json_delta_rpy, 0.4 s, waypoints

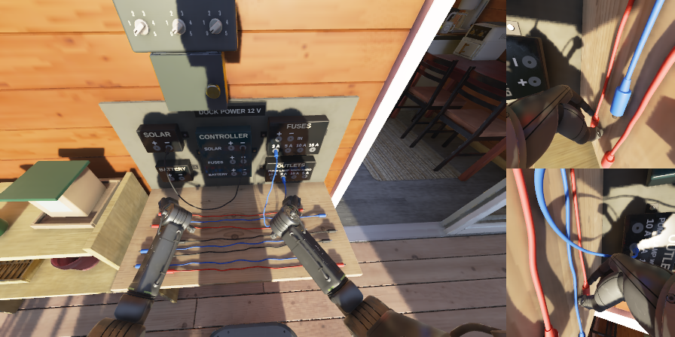R 521 -203 11, 15 -68 -72, 98 22 0, 12, tips 12 22 105, 12 56 106, 6 37 62, -8 34 55, -18 33 50. L 535 320 11, 3 70 -72, -100 4 0, 12, tips 12 -22 105, 12 -57 106, 6 -37 62, -8 -34 55, -18 -33 49. Base. Camera 133 -4 654, 70 -4 -71, -6 -100 0

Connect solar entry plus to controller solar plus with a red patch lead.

{"right": {"position": {"x": -0.4, "y": -1.8, "z": -1.6}, "grip": 0.00, "thumb": {"thumb_x": 0.1, "thumb_y": 9.6, "thumb_z": -0.9}, "index": {"index_x": 1.4, "index_y": -12.1, "index_z": -0.7}, "middle": {"middle_x": 0.0, "middle_y": 0.1, "middle_z": 0.2}, "little": {"little_x": 0.2, "little_y": 0.0, "little_z": 0.1}}, "left": {"position": {"x": -0.2, "y": 1.2, "z": -0.7}, "grip": 0.00, "thumb": {"thumb_x": -0.1, "thumb_y": -7.6, "thumb_z": 0.0}, "index": {"index_x": 1.0, "index_y": 10.6, "index_z": -0.2}, "middle": {"middle_x": -0.3, "middle_y": -0.5, "middle_z": -0.6}, "ring": {"ring_x": 0.0, "ring_y": 0.0, "ring_z": 0.1}, "little": {"little_x": 0.1, "little_y": 0.0, "little_z": 0.0}}, "base": {"forward": 0.1, "left": 0.0, "turn_left": 0.0}}
